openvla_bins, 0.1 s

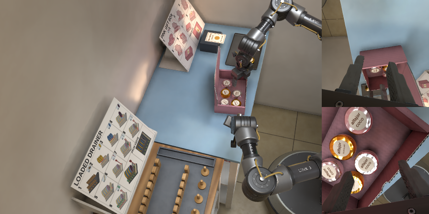R 427 -142 1760, 9 52 85, 81 -54 24, 70. L 348 86 1538, 12 5 99, -89 -44 13, 36. Base. Camera 2382, -13 -55 -83

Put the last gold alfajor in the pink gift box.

136 111 138 129 131 131 161 128 128 128 128 128 128 83 128 128 128
